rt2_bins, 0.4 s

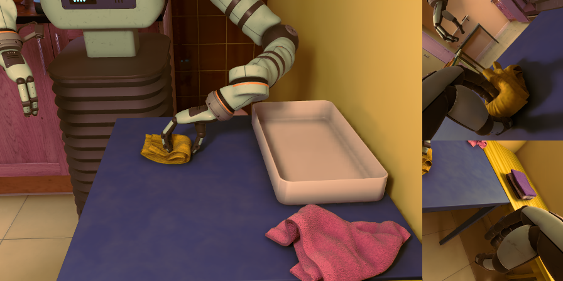R 434 -88 922, 1 0 -100, 87 50 1, 22, tips 13 22 105, 18 57 106, 4 57 105. L 428 212 819, 1 -25 -97, -2 97 -25, 35, tips 13 -16 105, 18 -63 106, 4 -63 106. Base. Camera 1234 259 1271, -88 2 -48, 2 100 -1

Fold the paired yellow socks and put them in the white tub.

0 128 128 128 128 128 128 184 128 128 128 128 128 128 128 128 128 128 128 127 128 128 128 216 128 124 128 128 132 128 128 132 128 128 128 128
